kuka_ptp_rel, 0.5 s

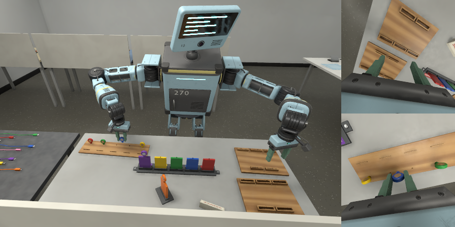R joints 101 83 -99 125 77 -75 45, 348 -397 79, 0 0 -100, -2 -100 0, 31. L joints 99 55 -70 85 82 -99 45, 542 394 196, 0 0 -100, 29 -96 0, 70. Torso joints 453. Base. Camera 1160 -49 816, -83 -6 -55, -7 100 1

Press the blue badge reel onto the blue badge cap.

R: PTP_REL {A1 1.68, A2 -19.65, A3 3.50, A4 -0.63, A5 1.97, A6 -5.70, A7 17.33}
R: GRIP(21.5)
L: PTP_REL {A1 0.11, A2 0.09, A3 0.06, A4 0.17, A5 0.04, A6 -0.08, A7 0.08}
